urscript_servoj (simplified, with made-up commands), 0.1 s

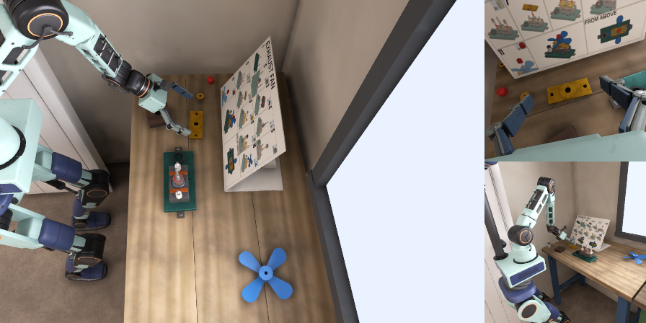R joints -10 41 23 127 51 -44 151, 549 168 63, 70 -6 -71, -8 -100 0, 138. Torso joints 356. Base. Camera 568 -545 1058, 12 46 -88, 99 -11 8
servoj([-0.1662, 0.7145, 0.3951, 2.2160, 0.8948, -0.7605, 2.6300])
rq_move(1)
set_torso([0.356])
set_base([0.000, 0.000, 0.0000])

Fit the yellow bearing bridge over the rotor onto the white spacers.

servoj([-0.1610, 0.7395, 0.3896, 2.1973, 0.8769, -0.7618, 2.6340])
set_base([0.000, 0.000, -0.0001])
